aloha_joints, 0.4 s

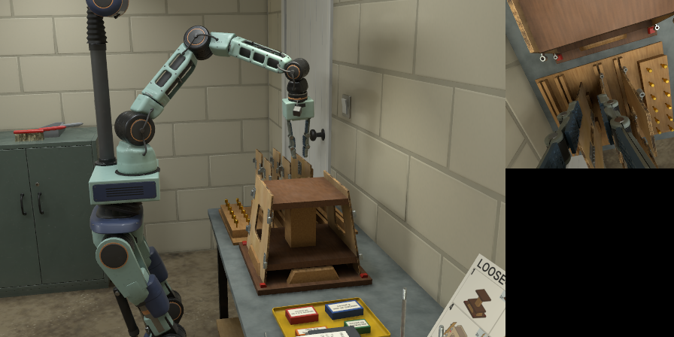R joints -24 39 -53 86 40 72 55, 576 -56 325, 6 13 -99, -100 1 -6, 27. Torso joints 406. Base. Camera 118 -1864 742, 16 96 -25, 99 -17 -2
[-0.427, 0.679, -0.918, 1.500, 0.705, 1.260, 0.967, 0.20, 0.406, 0.000, 0.000, 0.000]

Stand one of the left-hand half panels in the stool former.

[-0.720, 0.612, -0.960, 1.613, 0.651, 1.233, 1.174, 0.22, 0.406, 0.000, 0.000, 0.000]
